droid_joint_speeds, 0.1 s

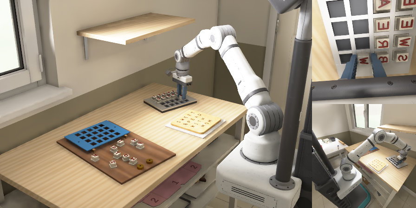R joints 29 46 77 0 57 -99, 623 -318 32, 0 0 -100, 94 -34 0, 29. Torso joints 405. Base. Camera -370 1370 834, 52 -76 -40, -82 -57 0

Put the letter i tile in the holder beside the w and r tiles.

[0.00, -0.06, -0.02, 0.00, 0.08, 0.00, 0.67, 0.001, 0.000, 0.000, 0.00]
